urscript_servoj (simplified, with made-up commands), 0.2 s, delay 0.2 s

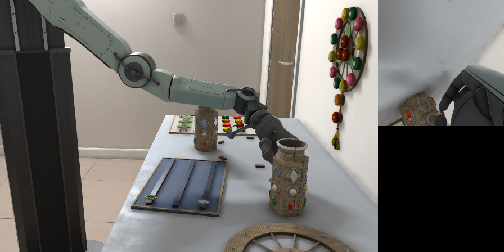R joints -53 43 39 -63 -58 -29, 683 444 75, 76 -63 -18, 46 71 -53, 2, tips 22 40 129, 24 69 131, 8 54 76, -14 52 67. Torso joints 644. Camera 1261 -188 431, -82 50 -29, 52 85 1
servoj([-0.9258, 0.7479, 0.6738, -1.0912, -1.0097, -0.5000])
rq_move(250)
set_thumb([0.022, 0.040, 0.129])
set_index([0.024, 0.069, 0.131])
set_middle([0.008, 0.054, 0.076])
set_ring([-0.014, 0.052, 0.067])
set_torso([0.644])

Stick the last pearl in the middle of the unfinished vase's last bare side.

servoj([-0.9226, 0.8203, 0.4225, -1.3276, -0.9369, -0.3204])
rq_move(255)
set_thumb([0.022, 0.047, 0.126])
set_index([0.026, 0.064, 0.128])
set_middle([0.008, 0.053, 0.077])
set_ring([-0.014, 0.052, 0.068])
